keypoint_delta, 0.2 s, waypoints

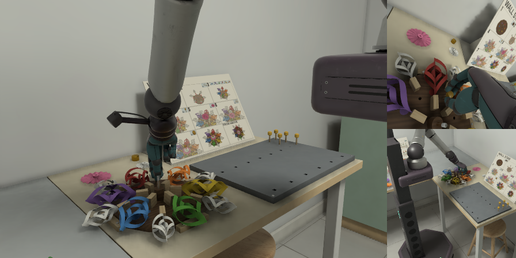R -102 300 744, 0 100 0, -18 0 98, 9, tips 15 35 124, 24 59 125, 6 60 125, -10 43 56, -22 42 51. Base. Camera 339, -1 24 97, 100 3 0

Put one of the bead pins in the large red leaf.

R500500500501500494499500507t500496500i500504500m500505500r500500500l500500500 B500500500
